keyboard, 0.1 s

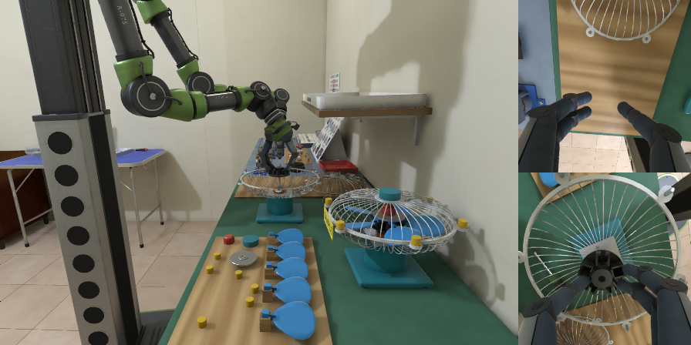R 56 242 978, -1 100 -2, -94 0 35, 42, tips 0 -30 145, 12 34 147, -12 25 145. L 80 264 1302, 0 100 -1, -7 -1 -100, 36, tips 0 27 146, 12 -26 146, -12 -26 147. Base. Camera 407, -1 25 97, 100 3 0

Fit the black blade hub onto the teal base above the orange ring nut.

R> f4 x15 L> x1
